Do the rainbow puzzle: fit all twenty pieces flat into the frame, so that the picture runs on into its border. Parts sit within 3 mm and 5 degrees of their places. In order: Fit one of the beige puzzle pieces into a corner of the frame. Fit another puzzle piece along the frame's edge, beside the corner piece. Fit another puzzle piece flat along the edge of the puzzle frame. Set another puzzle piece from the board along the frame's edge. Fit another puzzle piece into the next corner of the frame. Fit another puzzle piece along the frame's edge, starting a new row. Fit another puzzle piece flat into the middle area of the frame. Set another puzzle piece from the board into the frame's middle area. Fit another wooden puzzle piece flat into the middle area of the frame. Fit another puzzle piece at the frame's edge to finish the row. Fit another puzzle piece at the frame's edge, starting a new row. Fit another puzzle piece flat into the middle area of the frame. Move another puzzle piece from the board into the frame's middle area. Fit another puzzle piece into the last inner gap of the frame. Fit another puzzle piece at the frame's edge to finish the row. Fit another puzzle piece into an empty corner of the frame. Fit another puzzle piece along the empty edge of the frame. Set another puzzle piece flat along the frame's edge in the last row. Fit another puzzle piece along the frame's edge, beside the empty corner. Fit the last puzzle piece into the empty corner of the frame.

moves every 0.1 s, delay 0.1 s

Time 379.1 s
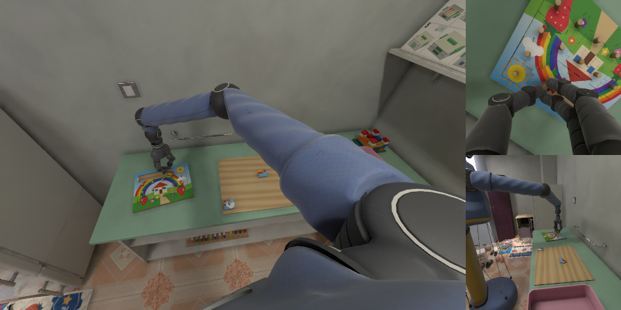C546 R399707424501600499438500421000t500489676i515514678m485504676e492578387 E469545

R474507505501488500500
R487508502502493500500
R496506500502497501500
R501503500
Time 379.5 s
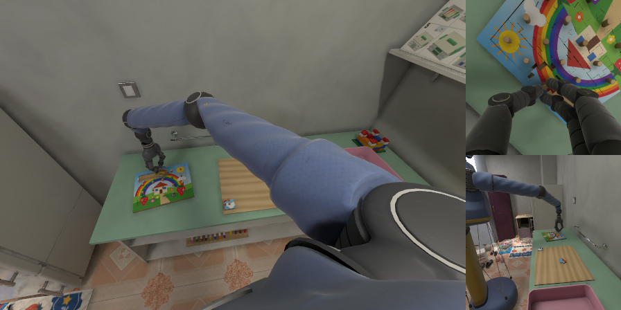C546 R387711427501600500455500411000t500489676i515514678m485504676e475581378 E469545

R502500499
hold
hold
Rt500507498i500489496
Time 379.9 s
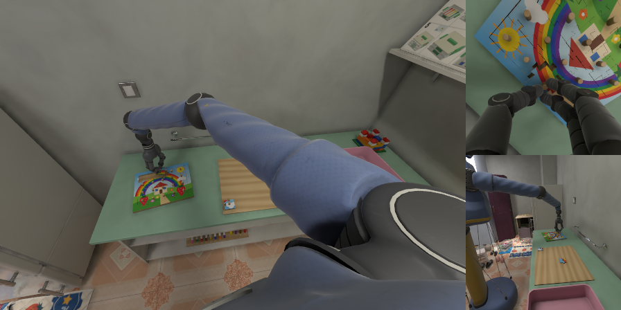C546 R386712427500600500455500411000t500489676i515514678m485504676e475581378 E469545

hold
hold
hold
hold
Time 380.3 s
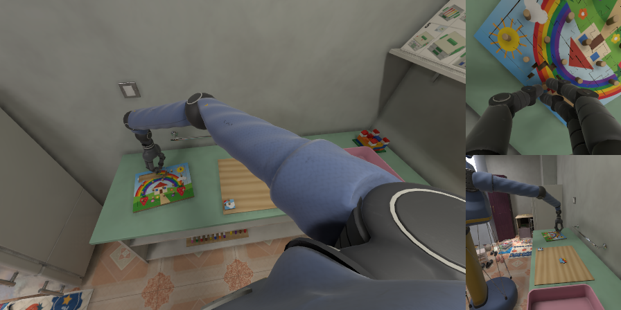C546 R387712427500600501455500411000t500489677i515514679m485504676e475581378 E469545

R501499498
hold
hold
R501498498
hold
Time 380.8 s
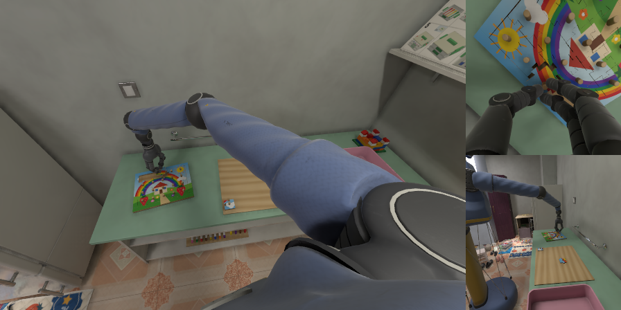C546 R387712427500600501455500411000t500489677i515514679m485504676e475581378 E469545

R501499498
R502503498500498500500
R503506497500496500500
R503507497500496500500
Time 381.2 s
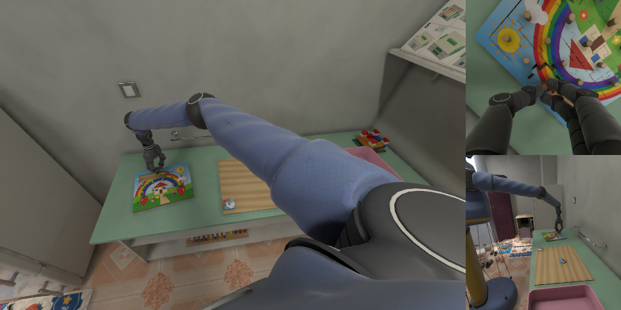C546 R387712427500600500456500410000t500489677i515514679m485504676e476582378 E469545

R503507497
R502506498
R501504498
R500503498
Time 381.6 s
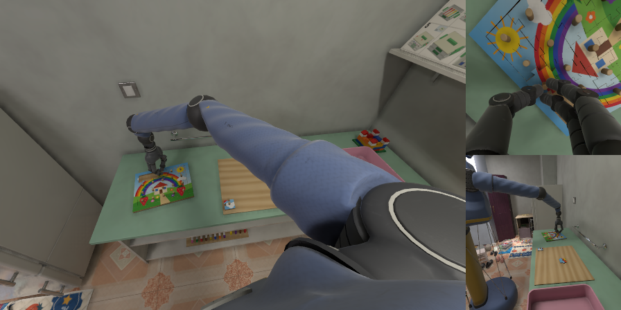C546 R388716426500600500459500409000t500489677i515514679m485504676e476584378 E469545

R501503498
R501503498
R500502499
hold
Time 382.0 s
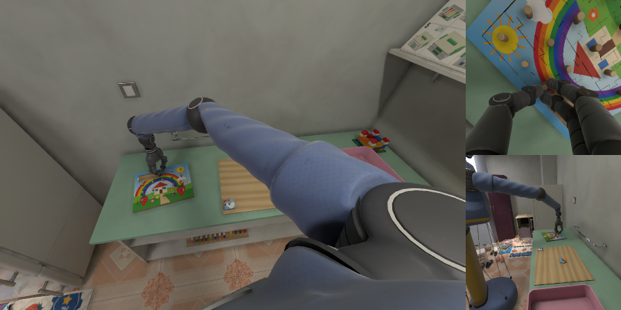C546 R388718426500600500459500409000t500489677i515514679m485504676e476585377 E469545

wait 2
Rt500503498i500494498
R501500499t500500501i500499500
Rt500498500i500502500m500502500
Rt500497500i500503500m500503500
Rt500496500i500504500m500505500
Rt500491500i500508500m500511501
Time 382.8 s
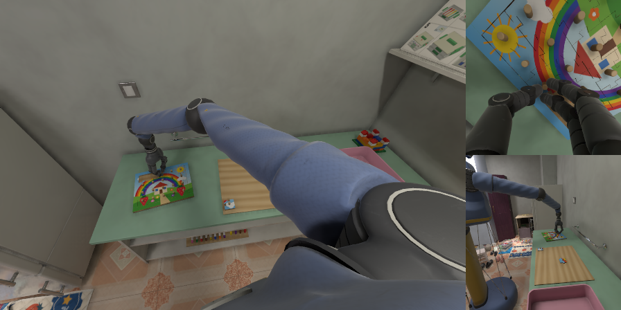C546 R388718426500600500459500409001t500487676i515515678m485506675e475586377 E469545

Rt500482500i500517500m500518502
Rt500481500i500518500m500516502
Rt500483500i500516500m500512502
Rt500490500i500511500
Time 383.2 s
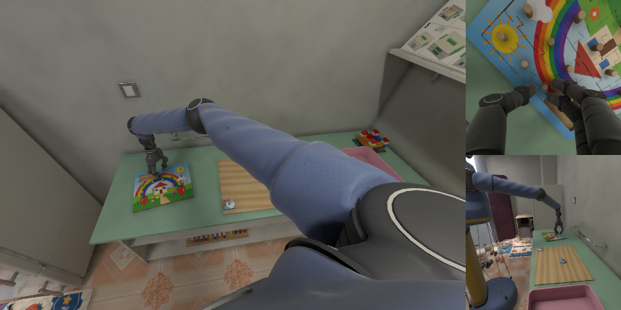C546 R388718426500600500459500409032t500471676i515529677m485522677e475586377 E469545

Rt500498500i500502500
R501499499t500503501i500498501
R501495499
R501486499t500504500i500496500
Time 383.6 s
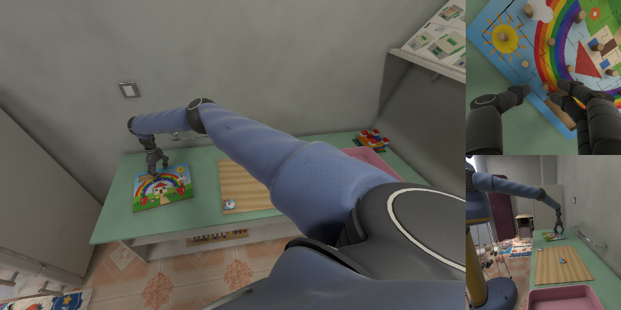C546 R388718426500600500459500409041t500466676i515534677m485524678e475586377 E469545

R508478499500504499500t500505500i500495500m500501500
R520473498500510499500t500502500i500499500
R536477499500518500500t500505499i500497500m500497499e542482525
R551486499500525501500t500501500i500497500m500501500e556485528
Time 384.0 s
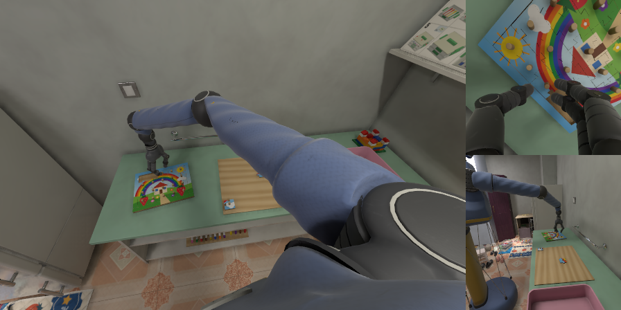C546 R395709426500600501449501414034t500471677i515529678m485526678e489577386 E469545

R560496498499531500500m500501500e560498524
R562499498499534500500e563507519
R562500498499535500500e564510515
R562499499499536500500e563511511
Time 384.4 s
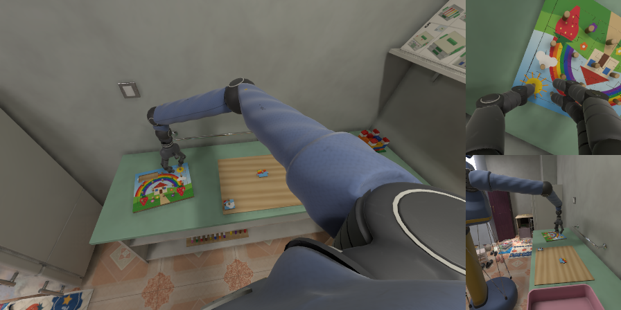C546 R417708426500600501419501441032t500472677i515527678m485526678e511577395 E469545

R562500498499536500500e560511508
R562499498499535500500e561510504
R561498498499535500500e559508501
R561500498499535500500e558507498
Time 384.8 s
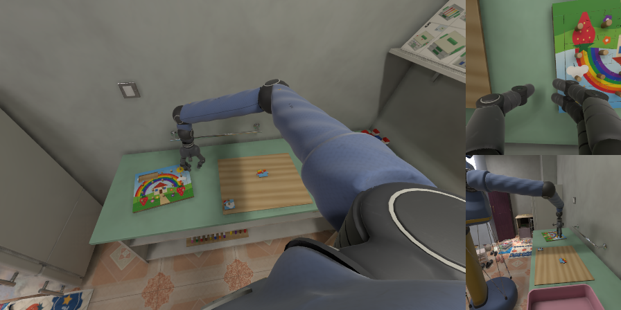C546 R444708426500600501400500492032t500472677i515526678m485527678e540580399 E469545

R561499499499535500500
R562499499499536500500
R562499498499536499500
R561499498499535499500e552501489
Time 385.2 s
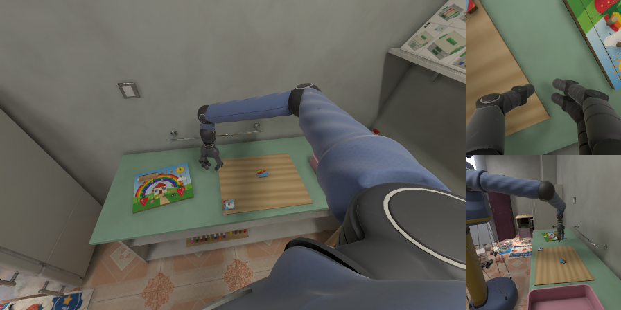C546 R474708426500600500414500551032t500472677i515526678m485527678e574583396 E469545

R560499499500535500500
R560498498500535500500
R562499498500535500500
R561499499500535500500e550497480
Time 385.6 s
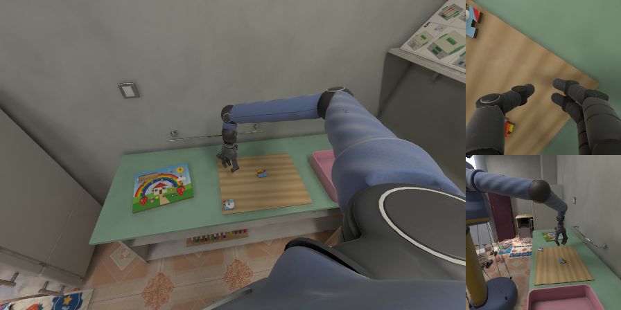C546 R498708426500600500447500585032t500472677i515526678m485527678e592582391 E469545

R561499498499535500500e548493479
R560498498499535500500
R557499498500534500500
R552500498500532500500
